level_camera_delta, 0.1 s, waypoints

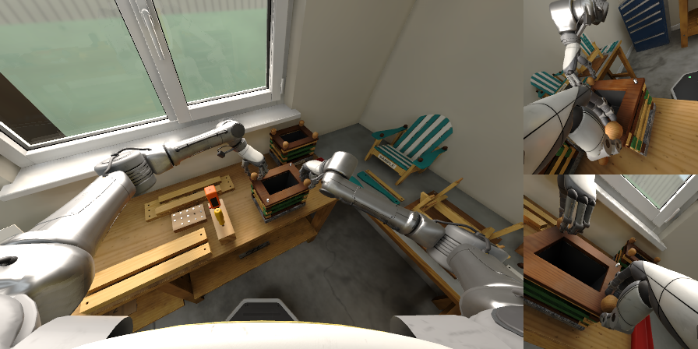R 200 602 478, 1 100 0, -36 0 93, 33, tips 15 27 134, 25 76 135, 6 75 135, -11 76 132. L -34 597 517, -1 100 0, -96 -1 27, 33, tips 14 -25 134, 26 -74 135, 6 -75 135, -11 -71 132. Base. Head 0 49. Camera 788, 0 75 66, 100 0 0

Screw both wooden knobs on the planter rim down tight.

R501499500499443501501t500500500i501500500m500500500r500500500 L500500500500443499501t500499500i499499500m500501500r500495500 B500500500 E499500
